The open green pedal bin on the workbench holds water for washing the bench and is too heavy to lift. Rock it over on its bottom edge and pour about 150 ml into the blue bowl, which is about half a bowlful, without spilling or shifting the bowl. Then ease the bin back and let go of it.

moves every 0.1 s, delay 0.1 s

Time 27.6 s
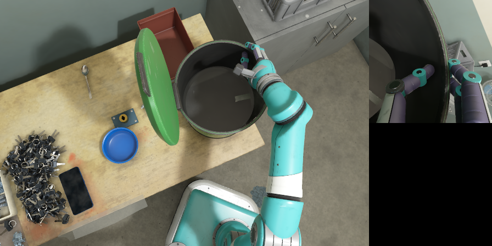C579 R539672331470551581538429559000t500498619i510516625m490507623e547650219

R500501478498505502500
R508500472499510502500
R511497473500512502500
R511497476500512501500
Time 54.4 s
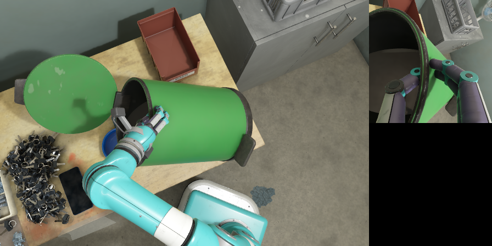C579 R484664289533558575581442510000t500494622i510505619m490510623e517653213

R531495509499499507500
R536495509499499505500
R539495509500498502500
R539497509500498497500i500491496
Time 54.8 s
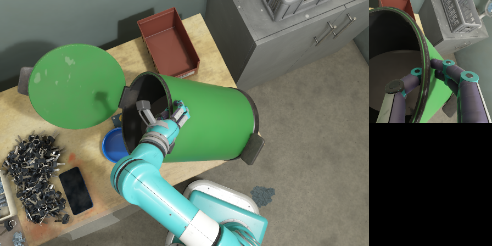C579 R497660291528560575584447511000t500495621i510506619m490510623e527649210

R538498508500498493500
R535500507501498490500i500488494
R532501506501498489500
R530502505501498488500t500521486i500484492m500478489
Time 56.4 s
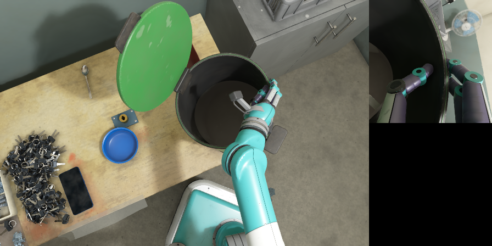C579 R552665305535542584556419518000t500497621i510516624m490506624e544646193

R500499512500489500500i500470482
R498498510500490500500
R497497508501491500500t500521486i500480491m500480488
R497496505501491499500
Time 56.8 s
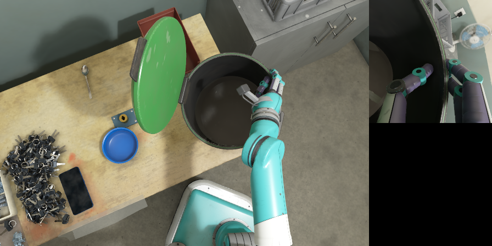C579 R553667312520545587556422528000t500496621i510515624m490506624e543646196

R497495505501491499500
R496495507501492499500
R495494507502492499500
R495494506502492500500
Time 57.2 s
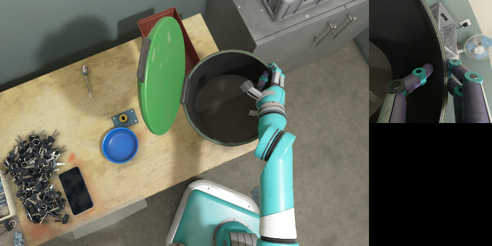C579 R553668316510546588553423535000t500497621i510516624m490506624e544646199

R495494505501492500500
R495494506501492500500
R493494507502491500500
R492494508501490500500
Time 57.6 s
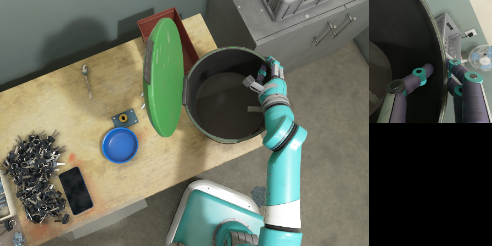C579 R552669321498548588551425542000t500497620i510516624m490506624e544647205

R490494509501489500500
R488494509502487500500
R486493509502486500500
R483494508501485500500
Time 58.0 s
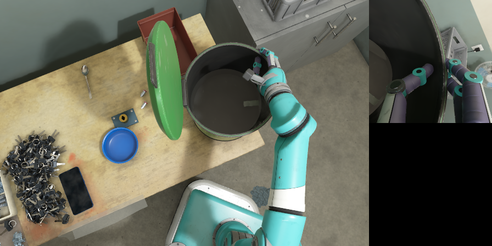C579 R548670327483549586544426551000t500497620i510516624m490506624e546648212

R480494506501485501500
R477496502500486501500
R477498496499487501500
R484500487498493502500
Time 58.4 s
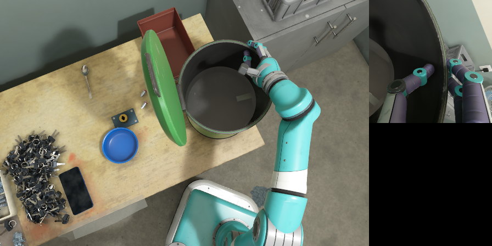C579 R541671332465551579534429561000t500498620i510517624m490507624e548651221

R494502478498501502500
R504501473498508502500
R509499472498511502500
R511497475499512502500
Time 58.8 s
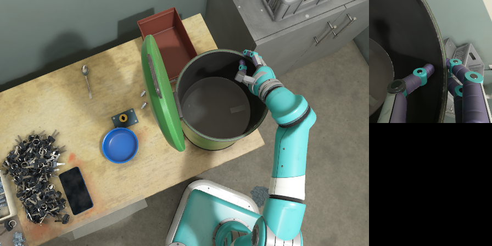C579 R540676325467554577540434563000t500497620i510517624m490506624e547649217

R512491477500511501500
R511492482500508501500
R508496486501506501500
R504497490501503501500
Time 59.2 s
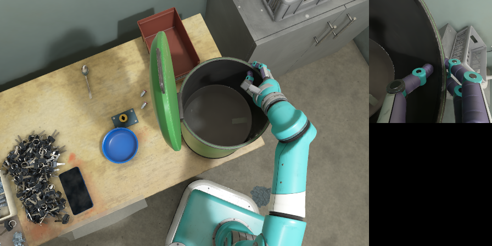C579 R545677319477556579551437559000t500497620i510516624m490506624e546647209

R503498493
R502498494500500500500
hold
R501498496i500478489m500479487
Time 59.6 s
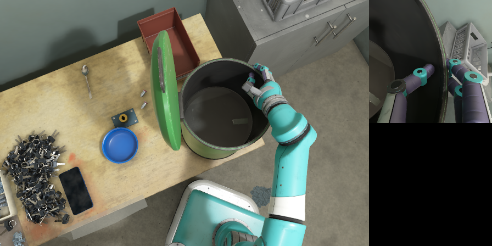C579 R546678318478557579552438559000t500498620i510517624m490507624e546647208

hold
hold
R501497497497500503500
R501502498493500507500t500515491i500483492m500484491
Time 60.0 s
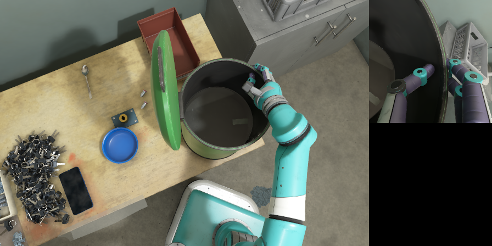C579 R546678318478557579553439559000t500498620i510517624m490507624e546647208

R501502498495500505500t500505497i500494498m500494497
Rt500499500i500501500m500501500
Rt500497500i500502500m500501500
Rt500496500i500503500m500502500
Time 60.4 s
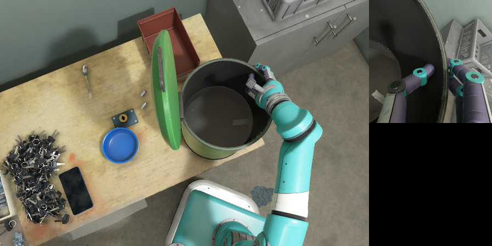C579 R546678318475560576556445562002t500498620i510518624m490510624e547648211

Rt500495500i500504500m500503499
Rt500484502i500509499m500512499
Ri500506499m500510499
Ri500501499
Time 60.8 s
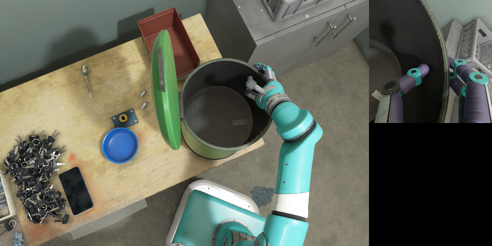C579 R547678318474560576556445562019t500487621i510524624m490516624e547648210

Rt500495501i500496500m500502500
Rt500493501i500499500m500504500
R500497500t500486500i500508500m500512500
R499492500t500479500i500518500m500520500
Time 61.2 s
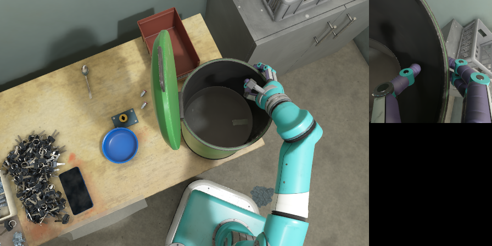C579 R546678318474560576556445562031t500477622i510524624m490522623e547648210

R499481499t500475500i500524500m500526500
R498471496t500473500i500527500m500527500
R497465492t500476499i500524499m500525499
R495463488t500484499m500516499
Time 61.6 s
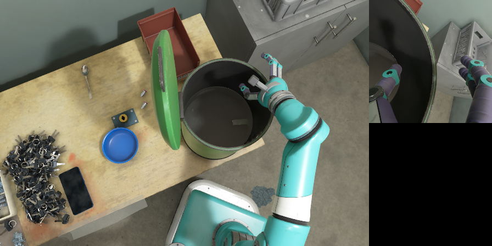C579 R546669316474560576556446562089t500448623i510551624m490551624e547648210

R493464483
R491467479
R490473476
R490480476
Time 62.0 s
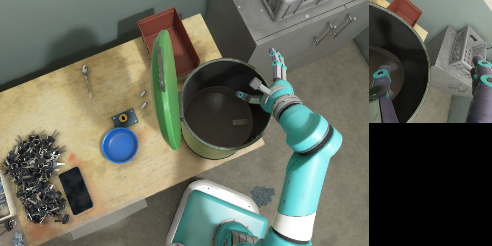C579 R542654308475560576556445562106t500436622i510562623m490563623e546647207

R493487482
R496494490
R499498497
hold
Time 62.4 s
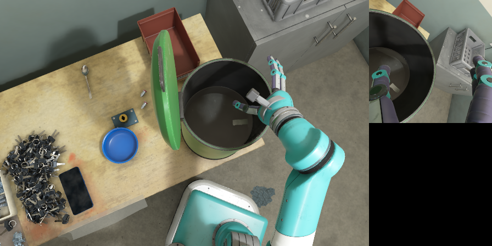C579 R540649302475560576556445562106t500436622i510563623m490563623e544646202

hold
hold
hold
hold
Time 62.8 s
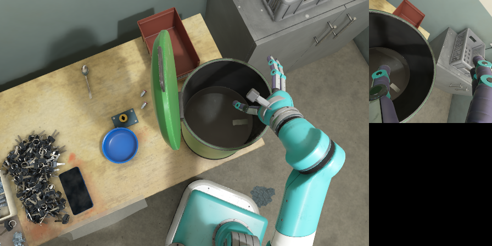C579 R540649302474560576556445562106t500436622i510563623m490563623e544646202

hold
hold
hold
hold
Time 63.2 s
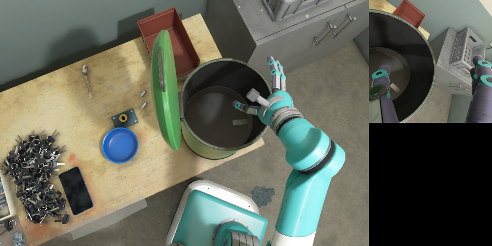C579 R540649302474560576556445562106t500436622i510563623m490563623e544646202

hold
hold
hold
hold
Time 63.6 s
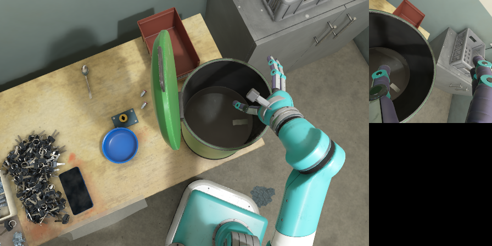C579 R540649302474560576556445562106t500436622i510563623m490563623e544646202

hold
hold
hold
hold
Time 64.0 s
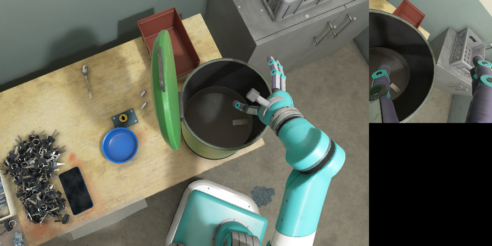C579 R540649302474560576556445562106t500436622i510563623m490563623e544646202

done
